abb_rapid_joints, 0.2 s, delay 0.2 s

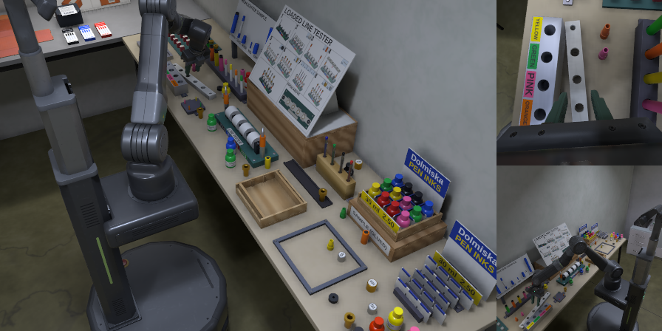R joints -57 51 65 22 48 -56, 421 550 64, -7 39 -92, 98 18 0, 40. Torso joints 404. Base. Camera -170 -1174 1088, 33 68 -65, 89 -45 -1
MoveAbsJ [-56.6,50.7,65.4,21.7,48.5,-55.8], vmax, fine, tool0;
g_MoveTo 40.3;
Set_torso [404.3];
Set_base [0.0,0.0,0.0];

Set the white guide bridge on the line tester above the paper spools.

MoveAbsJ [-56.6,51.5,66.1,22.4,46.7,-56.8], vmax, fine, tool0;
Set_base [0.0,0.1,0.0];
